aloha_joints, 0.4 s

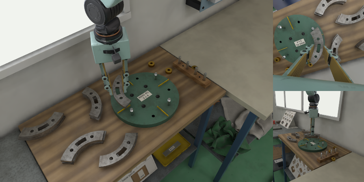R joints 75 44 101 1 36 44, 236 -762 923, 1 1 -100, 87 -49 0, 41. Torso joints 150. Base. Camera 554 -224 1585, -41 -53 -74, -76 65 -5
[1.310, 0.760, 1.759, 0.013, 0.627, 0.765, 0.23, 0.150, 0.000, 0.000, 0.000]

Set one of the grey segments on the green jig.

[1.336, 0.782, 1.721, -0.001, 0.630, 1.032, 0.01, 0.150, 0.000, 0.000, 0.000]
